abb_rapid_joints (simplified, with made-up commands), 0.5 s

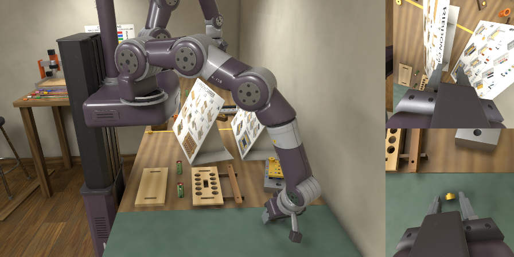R joints 27 85 17 56 36 51 -158, 427 -259 878, -11 57 -82, 98 19 0, 45. L joints 35 20 2 132 0 26 67, 301 360 1188, -1 0 -100, 98 21 -1, 37. Torso joints 933. Base. Camera 188 -994 1488, 0 92 -39, 100 -2 -3
T_ROB_R: MoveAbsJ [26.7,85.2,17.5,56.1,36.3,50.6,-158.4], v10, fine, tool0;
T_ROB_R: g_MoveTo 44.7;
T_ROB_L: MoveAbsJ [35.4,20.0,2.1,132.1,-0.2,26.2,66.7], v10, fine, tool0;
T_ROB_L: g_MoveTo 37.5;
Set_torso [933.5];
Set_base [0.0,0.0,0.0];

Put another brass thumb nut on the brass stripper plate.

T_ROB_R: MoveAbsJ [26.5,85.0,17.3,56.2,35.8,50.6,-157.5], v10, fine, tool0;
T_ROB_R: g_MoveTo 18.0;
Set_base [0.1,-0.1,0.0];
